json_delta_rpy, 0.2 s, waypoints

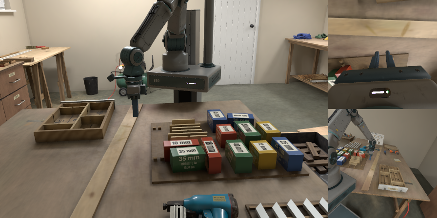R 596 43 109, 0 0 -100, -89 -46 0, 19. Base. Camera 1479 576 485, -86 -39 -34, -41 91 -3

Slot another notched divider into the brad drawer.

{"arm": {"position": {"x": 5.5, "y": 55.4, "z": -0.1}, "rotation": {"roll": 0.1, "pitch": 0.0, "yaw": 0.1}}}
